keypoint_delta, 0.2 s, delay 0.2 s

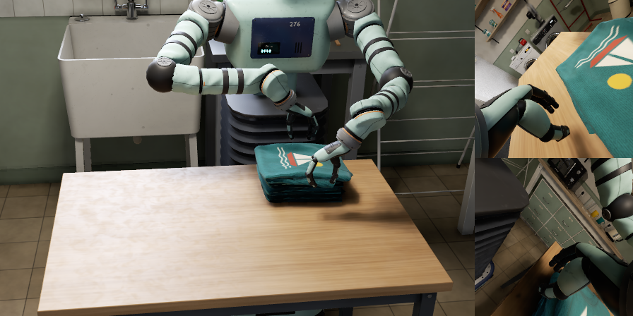R 195 845 1788, 0 100 1, 98 0 20, 35, tips 13 16 104, 18 63 105, 3 63 105. L 232 847 1526, 1 100 0, 98 0 22, 35, tips 13 -15 104, 18 -63 105, 4 -63 105. Base. Camera 941, 1 46 89, 100 -2 0

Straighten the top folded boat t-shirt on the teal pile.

R498523499496500496504500503t500500500i500500500m500500500 L497523502504501504497501496t500500500i500500500m500500500 B500500500
